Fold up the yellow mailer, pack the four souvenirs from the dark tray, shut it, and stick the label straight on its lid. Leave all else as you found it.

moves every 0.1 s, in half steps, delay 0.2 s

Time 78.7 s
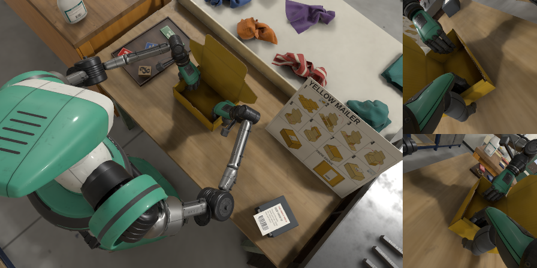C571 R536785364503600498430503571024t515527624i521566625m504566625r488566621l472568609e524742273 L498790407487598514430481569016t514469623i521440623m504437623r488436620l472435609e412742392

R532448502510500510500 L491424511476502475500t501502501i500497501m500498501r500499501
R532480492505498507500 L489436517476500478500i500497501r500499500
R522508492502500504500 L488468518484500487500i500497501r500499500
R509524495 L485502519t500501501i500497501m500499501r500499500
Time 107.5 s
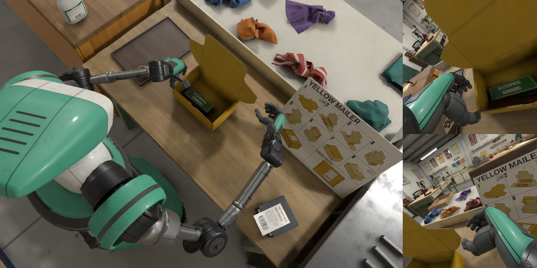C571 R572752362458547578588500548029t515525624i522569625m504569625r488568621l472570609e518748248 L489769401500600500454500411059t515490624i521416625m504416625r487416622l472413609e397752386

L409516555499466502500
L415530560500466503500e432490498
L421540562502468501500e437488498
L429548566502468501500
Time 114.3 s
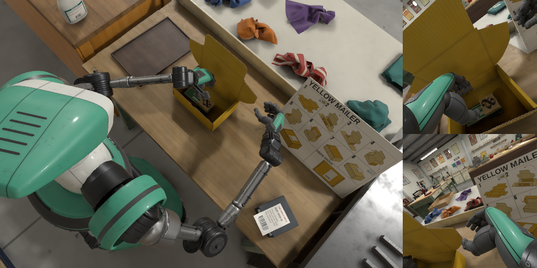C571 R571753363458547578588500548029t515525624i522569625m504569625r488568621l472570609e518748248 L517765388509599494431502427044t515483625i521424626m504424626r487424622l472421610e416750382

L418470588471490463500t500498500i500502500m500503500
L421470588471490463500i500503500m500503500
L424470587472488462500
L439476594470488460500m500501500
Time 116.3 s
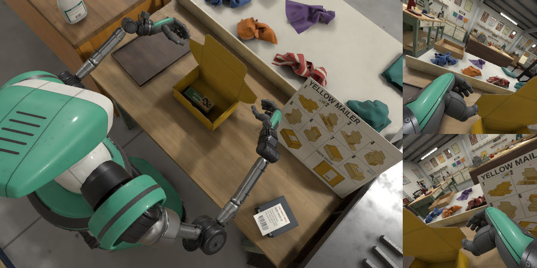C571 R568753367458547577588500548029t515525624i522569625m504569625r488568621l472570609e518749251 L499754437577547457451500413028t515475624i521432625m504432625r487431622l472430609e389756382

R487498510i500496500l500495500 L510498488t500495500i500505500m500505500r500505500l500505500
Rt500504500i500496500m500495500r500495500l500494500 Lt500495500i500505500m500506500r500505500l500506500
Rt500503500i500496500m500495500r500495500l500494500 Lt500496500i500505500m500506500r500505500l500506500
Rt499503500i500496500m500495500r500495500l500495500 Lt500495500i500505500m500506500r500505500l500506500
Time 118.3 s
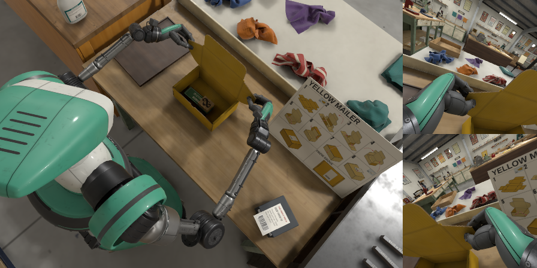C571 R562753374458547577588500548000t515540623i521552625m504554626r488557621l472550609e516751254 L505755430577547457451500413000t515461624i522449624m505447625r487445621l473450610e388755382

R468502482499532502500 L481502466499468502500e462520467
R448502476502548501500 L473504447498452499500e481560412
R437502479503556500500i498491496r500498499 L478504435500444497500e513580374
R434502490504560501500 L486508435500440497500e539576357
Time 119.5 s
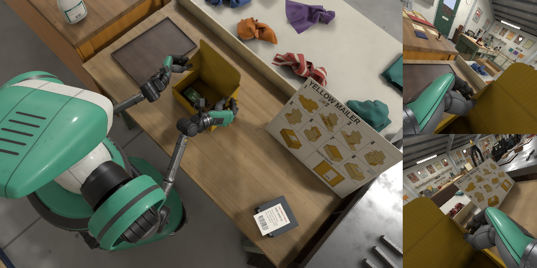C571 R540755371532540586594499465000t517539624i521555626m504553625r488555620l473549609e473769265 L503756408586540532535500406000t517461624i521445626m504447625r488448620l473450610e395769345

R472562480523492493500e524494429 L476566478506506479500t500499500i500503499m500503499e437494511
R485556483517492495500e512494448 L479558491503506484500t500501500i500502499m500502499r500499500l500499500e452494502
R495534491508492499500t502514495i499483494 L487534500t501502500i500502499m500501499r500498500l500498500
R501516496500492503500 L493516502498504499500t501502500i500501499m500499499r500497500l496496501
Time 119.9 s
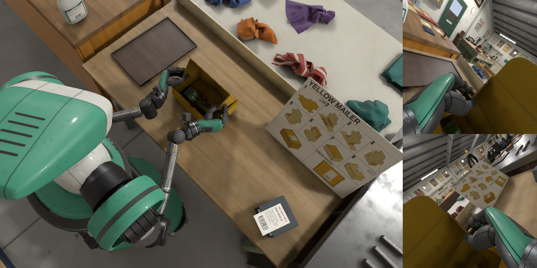C571 R534763367538522590592499462002t514540623i521557626m503556627r488555620l473549609e475769253 L499765401590523536537501407004t517461624i521441627m504444627r488448620l473450610e383768347

R501510498497490503500i498485494l496501500 L495510506t501502500i500500499m500498499r500497500l494496501
R503508500499490502500 L494510508500504500500t500508500i500493499m500490500r500491501l493484501
R503506500499492502500 L494508508t499513500i499486499m500487500r500487501l491473500
R503506497499494502500 L490502500t499517500i499481498m500484500r500483501l492471500
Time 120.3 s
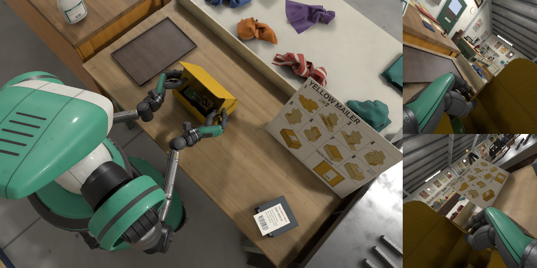C571 R534766365535518592594500465001t515539623i523555626m503554626r488555620l475549609e476768248 L498768401592519534535500406008t517464624i522440626m504443626r488444620l481449608e380768347

Rt501517494i499487495l495502501 L481490485t499518500i499480498m500484499r500483500l495476499
R501506498499496502500 L470484468t499518500i500485500m500483500r500486501l499483499
L461488456t499518500i500487501m500483500r500481500l499487499
L465494461t500511500
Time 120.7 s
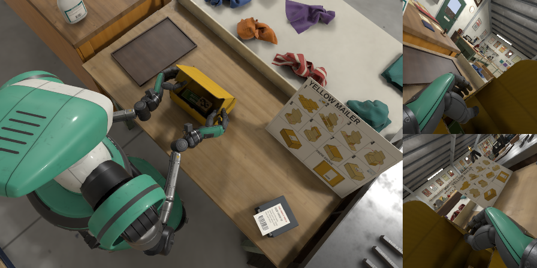C571 R534766365532518593595500468000t515538624i521553625m503553625r488555620l474549609e478768247 L495767401593519533533500406044t516482624i521420624m504425625r488426622l473418608e377767347

L479498478l500498500
Le491496505
Rt502517493i498489495l494501501 Lm500499500
hold
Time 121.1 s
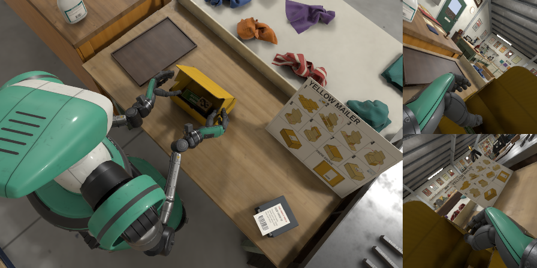C571 R534766365531518593595500469000t515538624i522553625m503553625r488555620l474549609e478767247 L488766393592519533534500406075t515498624i521408625m504408625r488408622l472406607e370766343

hold
L478468534509512520500
Rm501493497l493502501 L458436564520524539500e437462593
L451414579528530551500e429438635
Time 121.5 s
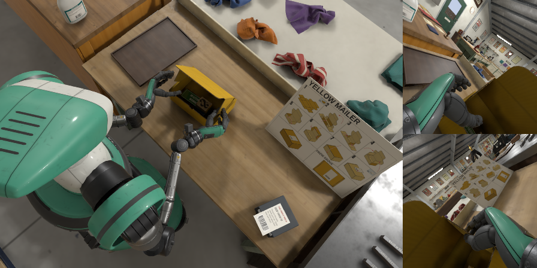C571 R534766365531518593595500469000t515538623i520553625m503552625r488555620l474549609e478767246 L488766393592519533533500406076t515499624i521408625m504408625r488407622l473406607e369766344

L465412575530530552500e447420648
Rt502517494l492502501 L498406566528530551500e485416648
L531402554527530553500
L556402543525528551500
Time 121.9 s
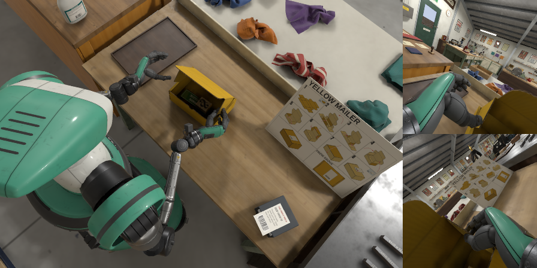C571 R534766365531519593595499469000t515538623i520553625m504553625r488555620l474550609e478767246 L480753407587543522512523404076t515499624i521408625m504408625r488407622l473406607e357755367

Rl491502500 L570406531525528551500
L581420504525528551500
L591436474527530553500
L596458442526530550500
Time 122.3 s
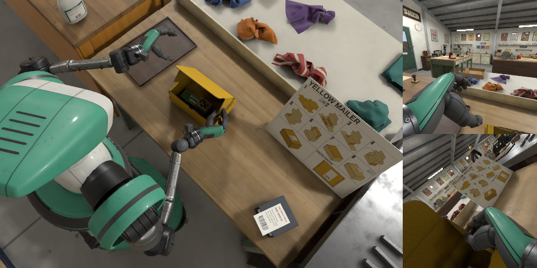C571 R534766365531519593595500469000t515538624i520553625m504552625r488555620l474550609e478768246 L488734416571569516482540410076t515499624i521408625m504408625r488407622l473406607e369741392

L596472423525528546500
L593484414523528545500e640462506
L588490411523526542500e632456494
L569504412516518531500e606470481
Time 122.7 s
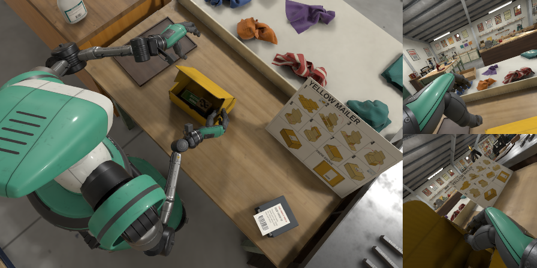C571 R534766365531518593595500469000t515538624i520553625m504552625r488555620l473551609e478768246 L506725407546587519450543425076t515499624i521408625m504408625r488407622l473406607e398735401

L551518412509510518500
L529530420502504507500
R500508500 L513538430499502502500
L495548449495500503500
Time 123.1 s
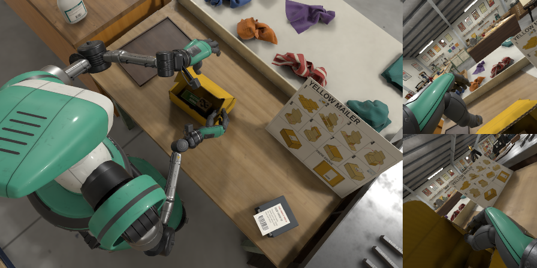C571 R535766365531518593595500469000t515538624i520553625m504552625r488555620l473551609e478767246 L520726390528593525431537438076t515499624i521408625m504408625r488407622l473406607e420729398

Ri500490496l491500501 L483552463495500506500t500501500
L483560476492500509500t501504500
Ri500492497m501494497l487499500 L490566487491500511500t501503500i500503500m500503500r500503500l500502501
L498566499488500511500t501499500i500502500m500501500e485516496
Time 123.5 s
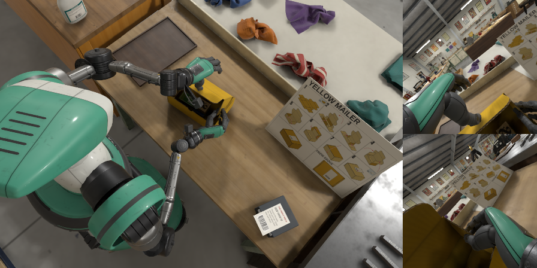C571 R534767365531519593595500469000t514538624i520552625m504552625r488555620l475552609e478767246 L519734378525594523430534438071t514493625i521408625m504408625r488407622l473406607e423733393

Rl484500500 L505564507487500513500t501494500i500504501m500502500
L510560513480500522500t500504500i500501500
L513558516473500530500t500502500i500502500m500503500r500503500l500502501
L513546516481500520500i500503500m500505500r500504500l500504501
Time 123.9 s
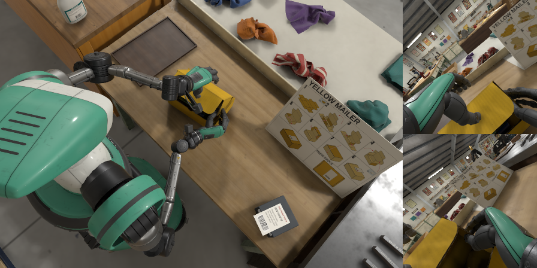C571 R534767365530519593595500469000t514538624i521552625m504552625r488555620l475553609e478767246 L518746376518597516427524436066t515491625i521410626m504409625r488410622l473408608e421737392

L510534513496500505500t500498500i500499500m500500499r500505500l500505501
L507524513506500492500t501492500i500501500m500500499r500503500
Rt503513496i500494498m500496498l492499501 L504520514510498488500i500501500m500499500
Rt501505499i500498499m500499499l497500500 L506516512510500488500
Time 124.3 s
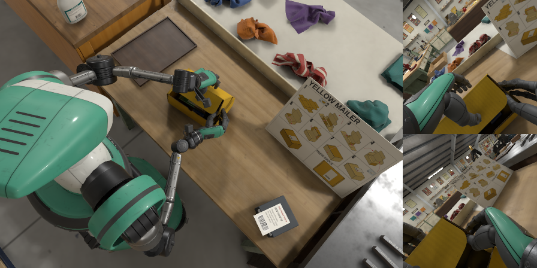C571 R534767365530519593595500469000t514538624i521552625m504552625r488555620l475553609e478767246 L520755378504600504425506434067t514495624i521413626m504413625r488414622l473412609e424737390

Rt500499500i500501500m500501500r500501500l500501500 L507514511509500489500
Rt499499500m500501500r500502500l500502500 L507510511506500492500
Rt499498500i500502500m500502500r500503500l501502500 L504508511505498494500
Rt499498500i500502500m500502500r500503500l500503500 Lt500493500i500503500m500503500r500503500l500503500
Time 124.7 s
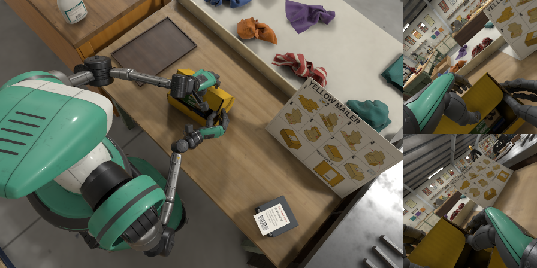C571 R534767365531519593595500469001t515537624i521553625m504553625r488555620l475553609e478767246 L521758380511599510426515435063t515490624i521413626m504412625r488415622l473413609e421739390

Rt500495500i500507500m500507500r500506500l499507500 L501504506
Rt500489500i500512500m500513500r500511501l496518500 L502502504501500498500i500504500m500503500r500503500
Rt501490500i500513500m500513500r500511501 L500502503t500494500i500504500m500502500r500502500l500501500
Rt501494500r500506501l498510499 Li500504500m500502500r500502500l500501500
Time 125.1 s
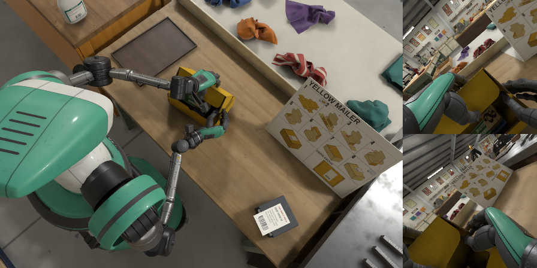C571 R535767365530519593595500469008t514534624i521556625m504556625r488559620l476557610e478767246 L522758381514598512427519435059t515488624i521414626m504414625r488417622l473416609e420740390

Rl500502499 Lt500494500i500504500m500502500r500502500l500502500
Li500505500
Lt500494499m500502500r500502500
Rr500501500 Li500506500l500501500
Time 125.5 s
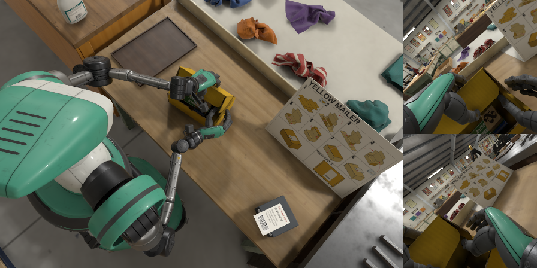C571 R535767365530519593595500469029t515525624i521569625m504569625r488569622l473572609e478767246 L522759381514598513427519435056t515487625i521415626m504416625r488420622l473418609e420740390

R487496484 Lt500494499m500502500
R465492454 Lr500501500l500501500
R476488431e488482429 L494508495503496497500
R521484424e515474425 L484520485512486489500
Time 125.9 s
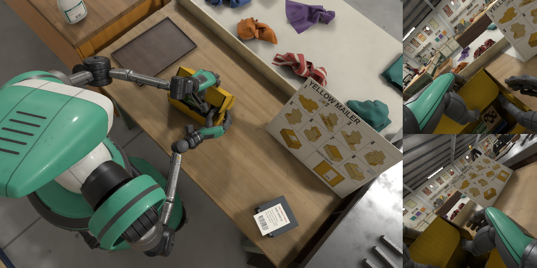C571 R534767364530519593595500469030t515524624i521569625m504569625r488570622l473572609e477767245 L522759381514598513427519435054t515486624i521415626m504418625r488421622l473419609e419740390

R557484423497502497500e534468430 L479530478518484484500
R566488419488504493500 L482534478522488479500t501495500r500501500
R548492413474510487500 L484534482522494479500
R523496402461516478500 L486534486520498482500e477516497
